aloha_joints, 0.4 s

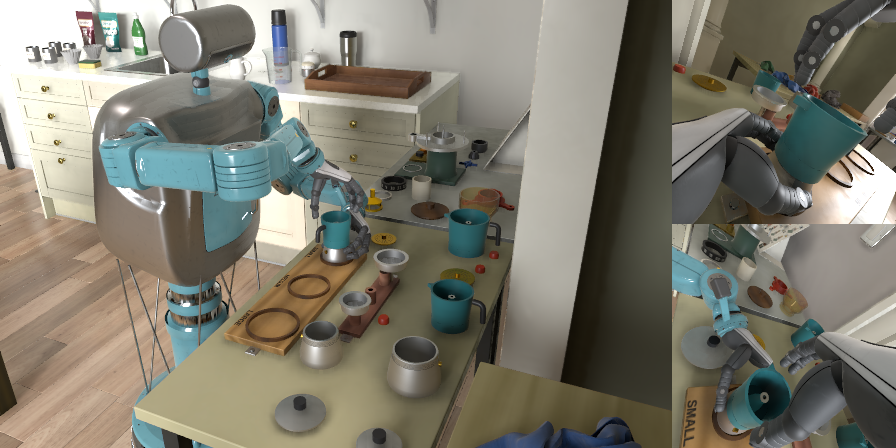R joints 109 13 -95 122 59 -68 70, 393 77 145, 1 -1 -100, 68 74 0, 82, tips 15 -2 124, 24 95 125, 6 96 125. L joints 3 31 -12 116 91 -49 14, 396 83 40, -24 -92 -31, -97 26 0, 56, tips 15 -10 124, 24 -79 126, 7 -84 125. Torso joints 219. Base. Camera 961 -1095 740, -39 81 -44, 90 43 -2
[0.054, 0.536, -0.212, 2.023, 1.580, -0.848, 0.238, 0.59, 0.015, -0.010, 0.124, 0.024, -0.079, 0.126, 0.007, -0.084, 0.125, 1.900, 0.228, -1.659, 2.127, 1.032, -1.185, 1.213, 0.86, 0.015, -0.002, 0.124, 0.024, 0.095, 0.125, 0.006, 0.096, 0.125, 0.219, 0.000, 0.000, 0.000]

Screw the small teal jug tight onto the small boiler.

[0.053, 0.535, -0.212, 2.022, 1.580, -0.848, 0.235, 0.43, 0.017, -0.053, 0.113, 0.022, -0.057, 0.121, 0.005, -0.062, 0.120, 1.852, 0.310, -1.629, 1.928, 1.564, -0.876, 0.089, 0.86, 0.015, -0.002, 0.124, 0.024, 0.096, 0.125, 0.007, 0.096, 0.125, 0.219, 0.000, 0.000, 0.000]
